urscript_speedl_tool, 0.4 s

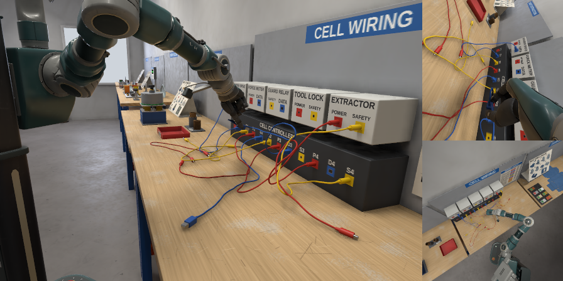R 96 175 879, 49 87 -2, 6 -1 100, 4, tips 14 33 125, 16 59 126, 7 45 62, -10 43 56, -22 42 51. Base. Camera 339, 0 25 97, 100 -1 0

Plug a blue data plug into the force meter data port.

speedl(in_tool([-0.030, 0.270, -0.055, -0.33, -0.64, -0.41]), a=5)
rq_move(255)
set_thumb([0.003, 0.029, -0.017])
set_index([0.006, -0.030, -0.020])
set_middle([0.000, 0.000, 0.000])
set_ring([0.000, 0.000, 0.000])
set_little([0.000, 0.000, 0.000])
set_base([0.000, 0.000, 0.000])
